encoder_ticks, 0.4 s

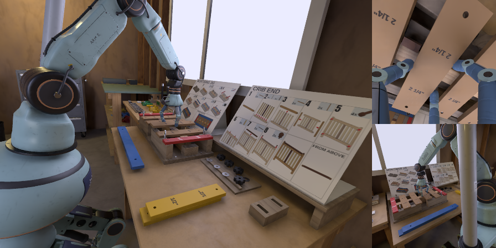R joints -23 21 103 -6 45 -64, 427 184 96, 0 0 -100, -1 100 0, 73, tips 0 -47 147, 38 22 146, -37 22 146. Torso joints 158. Base. Camera 88 -610 340, 45 85 -28, 89 -45 8
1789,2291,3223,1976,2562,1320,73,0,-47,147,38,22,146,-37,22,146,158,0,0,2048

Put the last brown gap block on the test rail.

1786,2306,3225,1964,2548,1337,58,0,-38,146,35,16,145,-33,16,145,158,0,0,2048
